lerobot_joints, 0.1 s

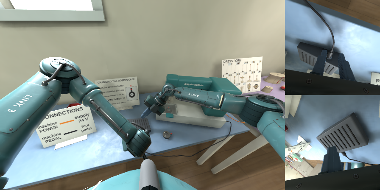R joints 79 26 -94 83 -64 56 53, 473 18 99, -17 62 -77, -20 -78 -59, 0. L joints 99 8 -124 125 57 -81 -34, 352 52 59, 48 14 -87, -33 94 -3, 28. Torso joints 309. Base. Head 3 38. Camera 115 4 530, 79 4 -61, 5 -100 0
{"right_j1.pos": 79.4, "right_j2.pos": 26.5, "right_j3.pos": -93.7, "right_j4.pos": 82.9, "right_j5.pos": -63.7, "right_j6.pos": 56.3, "right_j7.pos": 52.6, "right_grip.pos": 0, "left_j1.pos": 99.1, "left_j2.pos": 7.6, "left_j3.pos": -124.2, "left_j4.pos": 125.4, "left_j5.pos": 56.7, "left_j6.pos": -80.7, "left_j7.pos": -34.0, "left_grip.pos": 25, "t1.pos": 308.9, "forward.pos": 0.0, "left.pos": 0.0, "turn_left.pos": 0.0, "pan.pos": 2.9, "tilt.pos": 37.9}

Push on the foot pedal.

{"right_j1.pos": 81.0, "right_j2.pos": 28.5, "right_j3.pos": -91.2, "right_j4.pos": 86.5, "right_j5.pos": -65.3, "right_j6.pos": 58.6, "right_j7.pos": 41.0, "right_grip.pos": 14, "left_j1.pos": 99.6, "left_j2.pos": 9.9, "left_j3.pos": -118.3, "left_j4.pos": 126.1, "left_j5.pos": 65.1, "left_j6.pos": -83.1, "left_j7.pos": -25.6, "left_grip.pos": 31, "t1.pos": 309.4, "forward.pos": 0.1, "left.pos": 0.0, "turn_left.pos": 0.0, "pan.pos": 2.9, "tilt.pos": 37.9}
